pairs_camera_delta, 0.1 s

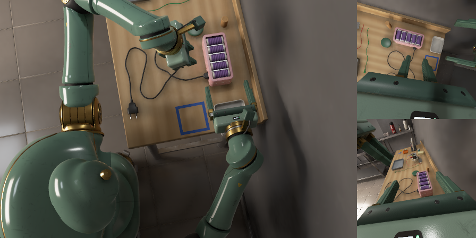R 133 -83 1124, -16 -87 48, 99 -16 3, 97. L 32 -174 1111, 41 10 91, 19 96 -19, 30. Camera 2154, 0 -19 -98

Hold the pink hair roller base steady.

R: position x=+0 y=+4 z=+20 rotation rx=+0.0 ry=+0.0 rz=-0.1 | L: position x=+1 y=+4 z=+20 rotation rx=+0.0 ry=-0.1 rz=+0.0
